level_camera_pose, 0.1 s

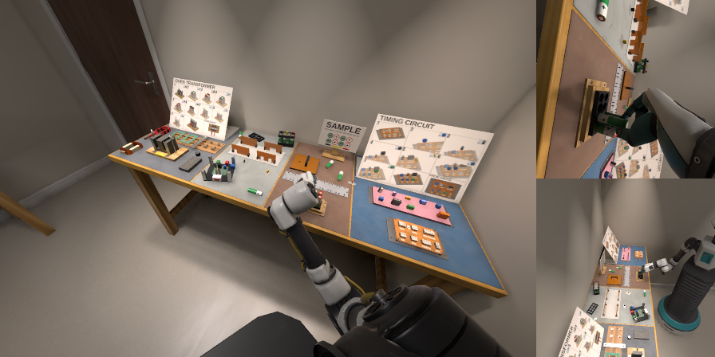R 190 483 463, 71 64 29, -39 1 92, 6, tips 16 31 125, 16 59 126, 7 44 63, -10 42 56, -22 41 51. Base. Head -30 38. Camera 567, 3 67 74, 100 -4 0
R547621366571564529461501592006t500500500i500500500m500500500r500500500l500500500 B500500500 E500500

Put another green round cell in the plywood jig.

R548622366571564529461501592000t501509498i502491498
